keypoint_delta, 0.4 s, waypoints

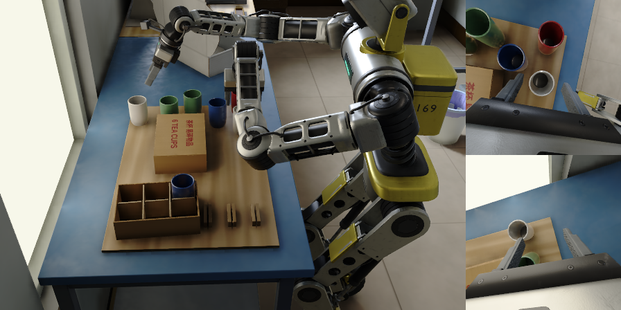R -245 717 1345, -50 87 1, 1 -1 100, 77. L 39 740 1232, -1 92 38, 100 0 3, 77. Base. Camera 860, 1 61 79, 100 -1 0

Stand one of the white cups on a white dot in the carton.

L499535498502500500502500501 B500500500
